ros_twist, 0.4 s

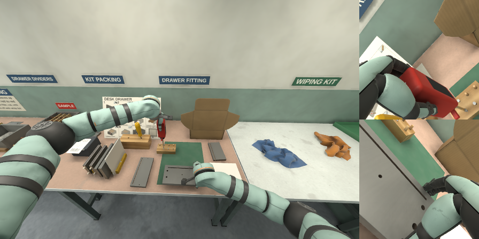R 456 -70 37, 0 -2 -100, 100 1 0, 81, tips 14 -16 101, 18 92 102, 4 91 105. L 627 120 217, -1 0 -100, -100 0 1, 35, tips 12 -15 105, 17 -62 105, 3 -63 105. Base. Camera 125 3 631, 81 3 -59, 3 -100 0

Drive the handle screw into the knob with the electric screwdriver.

right_twist: {linear: {x: 0.001, y: 0.000, z: 0.000}, angular: {x: 0.00, y: 0.00, z: 0.00}}
right_gripper: {position: 0.081}
right_thumb: {thumb_x: 0.000, thumb_y: 0.000, thumb_z: 0.000}
right_index: {index_x: 0.000, index_y: 0.000, index_z: 0.000}
right_middle: {middle_x: 0.000, middle_y: 0.000, middle_z: 0.000}
left_twist: {linear: {x: 0.002, y: 0.001, z: 0.049}, angular: {x: 0.00, y: 0.00, z: 0.00}}
left_gripper: {position: 0.020}
left_thumb: {thumb_x: 0.000, thumb_y: 0.000, thumb_z: 0.000}
left_index: {index_x: 0.000, index_y: 0.000, index_z: 0.000}
left_middle: {middle_x: 0.000, middle_y: 0.000, middle_z: 0.000}
cmd_vel: {linear: {x: 0.000, y: 0.000}, angular: {z: 0.000}}
